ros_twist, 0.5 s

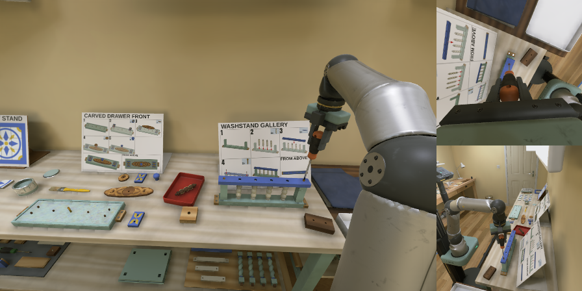R 533 -150 290, 1 0 -100, -90 -43 -1, 31. Camera 22 153 583, 86 3 -52, 4 -100 0

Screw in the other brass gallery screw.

twist: {linear: {x: 0.000, y: 0.001, z: 0.000}, angular: {x: 0.00, y: 0.01, z: -2.22}}
gripper: {position: 0.022}
